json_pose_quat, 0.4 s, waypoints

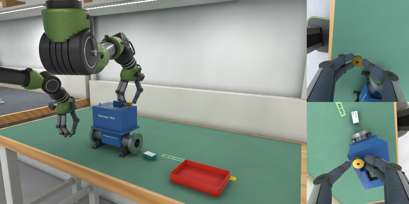R 516 -119 210, 4 10 -99, -92 38 0, 33, tips 0 -25 145, 12 25 146, -12 25 146. L 416 120 69, 1 -10 -99, 100 6 0, 17, tips 0 17 145, 12 -18 147, -12 -15 146. Base. Camera -292 -606 404, 89 42 -21, 42 -91 0
{"right": {"position": [0.516, -0.119, 0.210], "rotation": [0.046, -0.556, 0.830, 0.029], "gripper": 0.033, "thumb": [0.000, -0.025, 0.145], "index": [0.012, 0.025, 0.146], "middle": [-0.012, 0.025, 0.146]}, "left": {"position": [0.416, 0.120, 0.069], "rotation": [0.038, 0.686, 0.726, -0.036], "gripper": 0.017, "thumb": [0.000, 0.017, 0.145], "index": [0.012, -0.018, 0.147], "middle": [-0.012, -0.015, 0.146]}, "base": [0.000, 0.000, 0.000]}

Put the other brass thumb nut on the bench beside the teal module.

{"right": {"rotation": [0.047, -0.556, 0.830, 0.030], "thumb": [0.000, -0.026, 0.145], "index": [0.012, 0.024, 0.147], "middle": [-0.012, 0.024, 0.147]}, "left": {"position": [0.413, 0.126, 0.046], "rotation": [0.039, 0.687, 0.725, -0.033], "gripper": 0.002, "thumb": [0.000, 0.002, 0.139], "index": [0.012, -0.005, 0.142], "middle": [-0.012, -0.005, 0.142]}}
